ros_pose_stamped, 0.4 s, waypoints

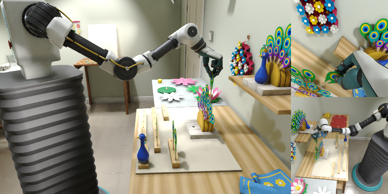R 634 -444 1080, 7 -5 -100, 82 -57 9, 0, tips 15 39 124, 23 51 125, 6 51 125, -10 43 56, -22 42 51. Base. Camera -149 -1041 1332, 53 77 -35, 82 -57 -4
pose: {position: {x: 0.6337, y: -0.4444, z: 1.0799}, orientation: {x: 0.885, y: 0.464, z: 0.022, w: 0.038}}
gripper: {position: 0.0000}
thumb: {thumb_x: 0.0146, thumb_y: 0.0394, thumb_z: 0.1242}
index: {index_x: 0.0227, index_y: 0.0506, index_z: 0.1255}
middle: {middle_x: 0.0057, middle_y: 0.0506, middle_z: 0.1248}
ring: {ring_x: -0.0103, ring_y: 0.0429, ring_z: 0.0557}
little: {little_x: -0.0219, little_y: 0.0417, little_z: 0.0506}
base: {forward: 0.0000, left: 0.0000, turn_left: 0.000}

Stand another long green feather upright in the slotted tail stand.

pose: {position: {x: 0.6338, y: -0.4454, z: 1.0711}, orientation: {x: 0.885, y: 0.463, z: 0.022, w: 0.040}}
thumb: {thumb_x: 0.0170, thumb_y: 0.0558, thumb_z: 0.1173}
index: {index_x: 0.0210, index_y: 0.0429, index_z: 0.1219}
middle: {middle_x: 0.0055, middle_y: 0.0433, middle_z: 0.1203}
ring: {ring_x: -0.0105, ring_y: 0.0432, ring_z: 0.0555}
little: {little_x: -0.0214, little_y: 0.0412, little_z: 0.0515}
base: {forward: -0.0001, left: -0.0001, turn_left: 0.000}
